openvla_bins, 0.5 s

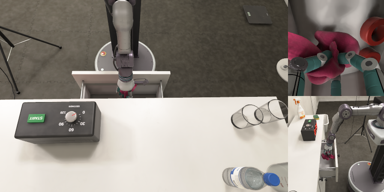R -83 0 838, -5 62 78, -46 68 -57, 9, tips 0 -13 122, 7 4 118, -11 6 121. Camera 908, 7 -40 -92

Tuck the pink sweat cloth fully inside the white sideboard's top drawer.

125 163 173 128 128 128 34 128 128 128 128 128 128 128 128 128
